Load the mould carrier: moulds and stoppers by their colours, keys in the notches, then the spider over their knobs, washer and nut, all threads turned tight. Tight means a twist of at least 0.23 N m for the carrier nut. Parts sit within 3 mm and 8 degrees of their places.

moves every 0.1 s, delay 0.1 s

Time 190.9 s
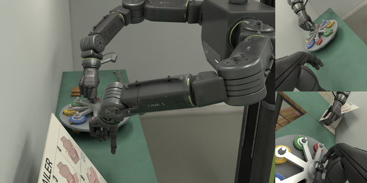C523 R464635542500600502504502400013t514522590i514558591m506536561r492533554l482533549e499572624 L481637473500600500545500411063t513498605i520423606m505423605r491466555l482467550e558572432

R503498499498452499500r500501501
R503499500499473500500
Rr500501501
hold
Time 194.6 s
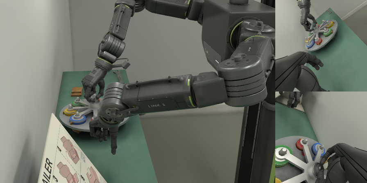C523 R465635541500600501425500434006t510526590i516552592m505538553r491535547l482535543e500558623 L481637472500600500545500411063t513498605i520423606m505423605r491466555l482467550e558572432

R499500503500516500500
hold
Rt510520488
hold
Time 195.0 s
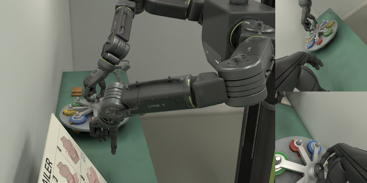C523 R465635541500600500414500450006t509526590i516552592m505538553r491536547l482535543e500560621 L481637472500600500545500411063t513498605i520423606m505423605r491466555l482467550e558572432

R501500502500500500500
hold
hold
hold
hold
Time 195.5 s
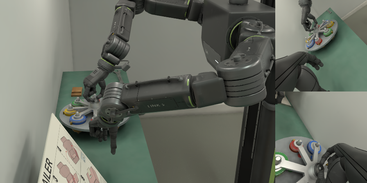C523 R465635541500600500414500450006t510526590i516552592m505538553r491536547l482535543e500560621 L481637473500600500545500411063t513498605i520423606m505423605r491466555l482467550e558572432

R500500502t509520489
Rt506510496i501490495
Rt500499500i500499500
Ri500501500
Rt499498500i499502500
Rt500497500i500503500
Rt500496500i500504500
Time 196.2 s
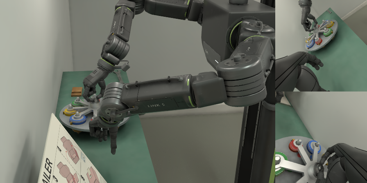C523 R465635541500600500413500450008t510525590i516553592m505538553r491536547l482535543e500560621 L481637473500600500545500411063t513498605i520423606m505423605r491466555l482467550e558572432

Rt502496500i499504500m500499504r500500501l500499501
Rt503498500m500500505r500498505l501498505
Rt503499500i498502499m500500505r500499504l500499503
R501499501500496500500t503500500m500500505r500499506l500500504
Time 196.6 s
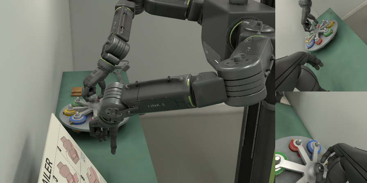C523 R465635541500600500413500450014t511521590i516558592m505537556r491535548l482534544e500560621 L481637473500600500545500411063t513498605i520423606m505423605r491466555l482467550e558572432

R501499501500488500500i499500500m500499504r500499504l500499503
R501499501500482500500m500499504l501499503
R501500501500479500500r500500502l501499502
R501500501500478500500t500501500i500499499r500500501e502493504
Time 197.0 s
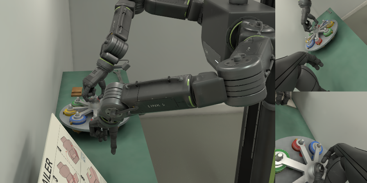C523 R465635541500600500418500443015t514521590i514558592m505537561r492534554l482533548e500559622 L481637472500600500545500411063t513498605i520423606m505423605r491466555l482467550e558572432

R501500501500478500500t501505499i501495498m500500499r500500499l500501500
R501499501500478500500t500503500i500499500m499500500r500500501l500500501
R500499501499478500500t501506498i501494498m500500499r500500499l500500499
R500499501499482500500t500499501i500500501m500500501r500500501l500500501
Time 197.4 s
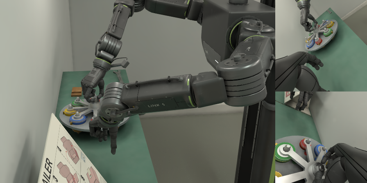C523 R465635541500600501436501423010t514523590i515556590m505537562r492534555l482533549e500557623 L481637473500600500545500411063t513498605i520423606m505423605r491466555l482467550e558572432

Rt500502499i500496499m501500500r500500499l501500500
R501499501500496500500i500498500m500500498r500500499l500500499
Rt500499501i500501501m500500501r500500501l501500500
Ri500501501m500500501r500500501l500500501
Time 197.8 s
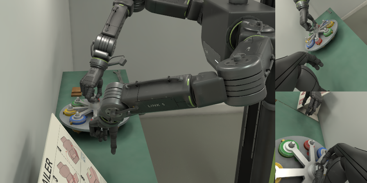C523 R465635541500600500452500412007t515525589i515553590m506536562r492534555l482533550e501558624 L481637473500600500545500411063t513498605i520423606m505423605r491466555l482467550e558572432

Rt500503499i500497499m500500501l501500500
R501500501500504500500t501505498i501495498m500500498r500500498l500500499
R501500501500511500500t501506498i501495498l500500498e500501500
R501500501500518500500m500500498r500500498
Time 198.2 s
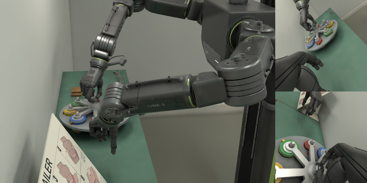C523 R465635541500600500452500413006t515526590i515552591m506536562r492534555l482533549e501557624 L481637473500600500545500411063t513498605i520423606m505423605r491466555l482467550e558572432

R501500501500521500500t501506498i501495498m500500498r500501498l500501498
R501500502500522500500i501494498m500500498
R501500502500523501500t502507497i501493497
R501500502500523501500t502508497i501492497m500500499r500500499
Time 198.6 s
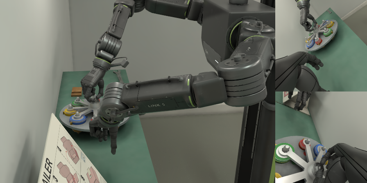C523 R465635541501600500433501426006t514526590i516552591m506536559r492535552l482534547e500558624 L481637472500600500545500411063t513498605i520423606m505423605r491466555l482467550e558572432

R501500502500523501500
R501500502500518500500t503510496i501490495m500500499r500500499l500500499
R501500502500511500500
Rt505511495i501489494m500501499r500500499
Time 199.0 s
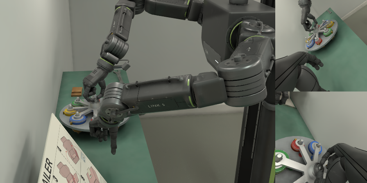C523 R465635541500600500415500447006t512526590i516553592m506536558r492534551l482534547e500560622 L481637472500600500545500411063t513498605i520423606m505423605r491466555l482467550e558572432

hold
Rt505513494i502487493m500500499r500501499l500500499
hold
R501499501
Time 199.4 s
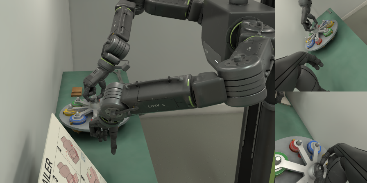C523 R465635541500600500413500450007t513526590i516553592m506537557r492535550l482534546e500560621 L481637472500600500545500411063t513498605i520423606m505423605r491466555l482467550e558572432

Rt504514493i501486491m500500499r500500499
hold
Rt504516492i501485490m500501499l501501499
R501500501t503510496i500490495m500500499l500500499
R501500502t501502499i500498499m500500501l500500501
R500501503499499500500t501499500i501501500l500500501
R499502504499497500500t501498500i501502500m500500501
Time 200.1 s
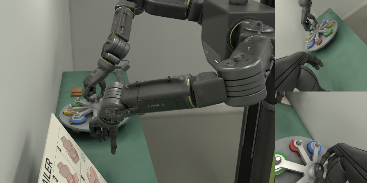C523 R465635541500600500414500450007t513526590i516553592m506537555r492535549l482534544e500560621 L481637473500600500545500411063t513498605i520423606m505423605r491466555l482467550e558572432

R499503504500490500500t500499500i500501500
R500502503500479500500t500499500i500501500
R501500501500469500500t499497500i500503500
R501500501500463500500
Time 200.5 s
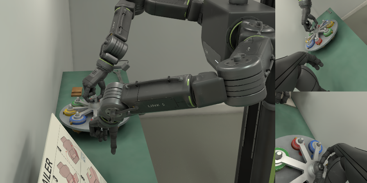C523 R465636542500600500418500443009t513524590i517554592m506537556r492535549l482534545e500561623 L481637473500600500545500411063t513498605i520423606m505423605r491466555l482467550e558572432

R500499501500466500500t500498500i500503500e501494500
R499499500499479500500
R500499500i500502501
Ri499501500m500499502r500500502l500500501
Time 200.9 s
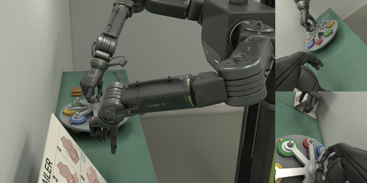C523 R465636542501600501447501415013t513522590i517557591m506537556r492535549l482534545e501558625 L481637473500600500545500411063t513498605i520423606m505423605r491466555l482467550e558572432

Ri498500500m500499504r500499504l500499502
Ri498499500m500500504l500499503
R501499501500500501500t501501501i498498500m500500504r500499504l501499504
R502498501t501505499i500495498m500500502l501500502
